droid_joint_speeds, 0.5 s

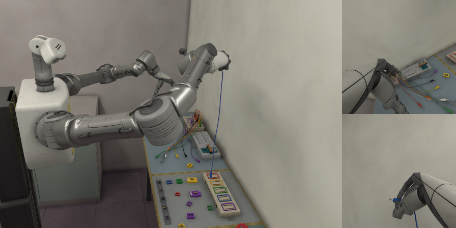R joints 99 72 -67 94 -113 35 -101, 733 -126 591, 52 62 -59, 82 -16 55, 0, tips 18 40 122, 19 60 123, 7 49 68, -11 47 60. L joints 63 60 -39 124 59 -97 66, 636 224 335, 0 0 -100, -100 0 0, 104, tips 9 10 133, 25 -112 135, 7 -113 135, -11 -113 131. Torso joints 747. Base. Camera 110 -1110 901, 35 83 -42, 93 -37 5

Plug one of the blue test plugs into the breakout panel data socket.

[0.00, 0.00, 0.00, 0.00, 0.00, 0.00, 0.00, 1.00, 0.000, 0.000, 0.000, 0.000, 0.000, 0.000, 0.000, 0.000, 0.000, 0.000, 0.000, 0.000, 0.00, 0.00, 0.00, 0.00, 0.00, 0.00, 0.00, 0.00, 0.000, 0.000, 0.000, 0.000, 0.000, 0.000, 0.000, 0.000, 0.000, 0.000, 0.000, 0.000, 0.000, 0.043, 0.318, 0.133]
